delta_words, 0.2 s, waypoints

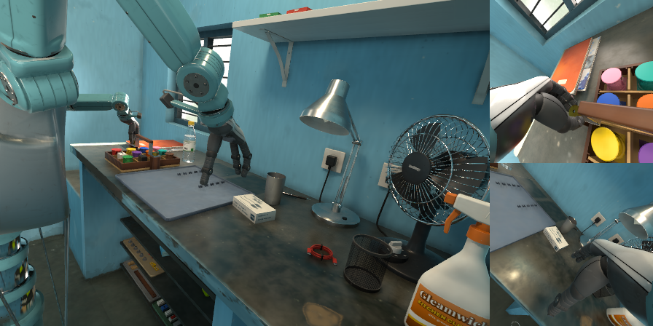R -23 171 525, 0 100 0, 61 0 80, 96, tips 15 -12 123, 21 106 124, 4 106 125. L -535 292 1260, 1 100 0, 4 0 -100, 23, tips 17 -29 124, 22 -68 125, 4 -67 125. Base. Camera 376, 3 25 97, 99 -13 0

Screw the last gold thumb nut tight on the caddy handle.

R right 0 L right 0 ccw 8 tipleft 1 close 1t500500500i500501500m500500500 B500500500
